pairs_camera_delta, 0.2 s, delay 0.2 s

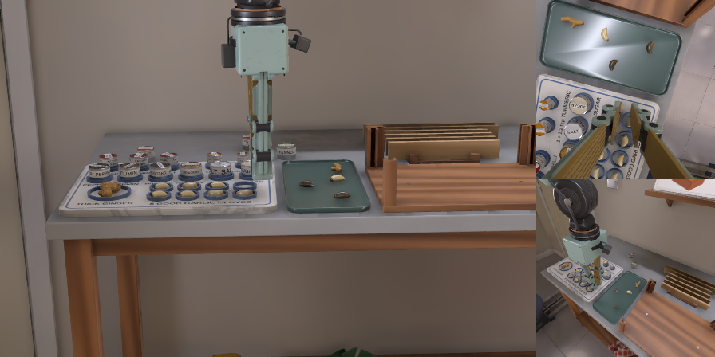R -12 -25 1485, 2 96 29, 14 28 -95, 20. Camera 472, -1 -96 -29

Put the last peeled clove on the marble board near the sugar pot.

position x=+77 y=-16 z=+45 rotation rx=+0.0 ry=-8.3 rz=-2.6
